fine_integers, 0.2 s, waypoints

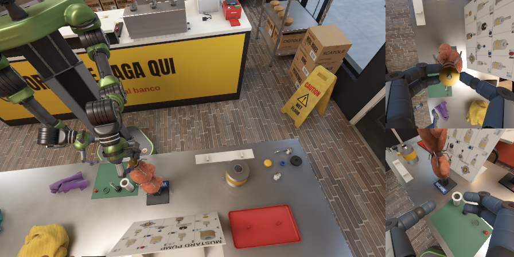R 578 -86 1064, 76 21 -61, 26 -97 0, 46, tips 0 -32 130, 12 31 130, -12 31 130. L 784 8 1188, 14 14 -98, 69 -73 -1, 28, tips 0 23 129, 12 -22 131, -12 -22 131. Base. Camera 1184 22 1830, -47 32 -82, 65 75 -8
57790,-8621,106381,-26992,-3585,-13213,4634,0,-3249,12998,1151,3058,13043,-1152,3132,13034,78372,849,118767,-28314,-11286,-2840,2807,0,2339,12925,1151,-2180,13054,-1152,-2177,13086,0,0,0

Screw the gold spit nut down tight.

57800,-8641,106377,-26990,-3587,-13213,4620,0,-3252,12991,1152,3021,13030,-1152,3141,13025,78333,786,118782,-25830,-15678,-2746,2309,0,2039,12825,1152,-1980,12954,-1152,-1977,12986,3,-6,0
